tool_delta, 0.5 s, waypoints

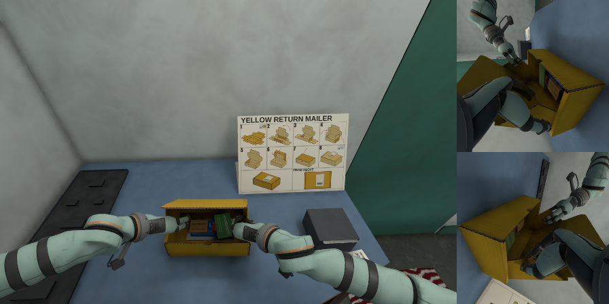R 40 534 350, 0 56 83, -100 -6 4, 0, tips 13 22 104, 17 32 102, 4 35 104. L -157 533 350, 0 71 70, -100 5 -4, 54, tips 13 -4 104, 17 -71 105, 4 -71 105. Base. Head 0 35. Camera 1450, 0 63 78, 100 0 0

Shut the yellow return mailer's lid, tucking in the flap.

R500501500t502512497i498496498m501498499 L515502479500500500497t500497500i500500500m500500500 B500500500
